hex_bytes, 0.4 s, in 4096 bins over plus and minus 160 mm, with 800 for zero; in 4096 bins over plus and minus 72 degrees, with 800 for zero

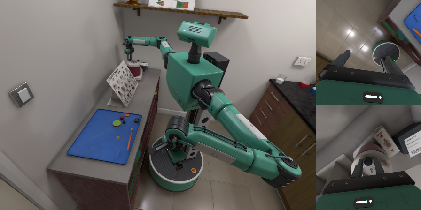R -273 690 1642, 0 100 0, 53 0 85, 33. L 90 586 341, 0 100 0, -37 0 93, 110. Base. Camera 900, 4 63 77, 100 -7 0

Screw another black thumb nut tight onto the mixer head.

8017FB8048017FD9E0FEE800800800800800800000800800800
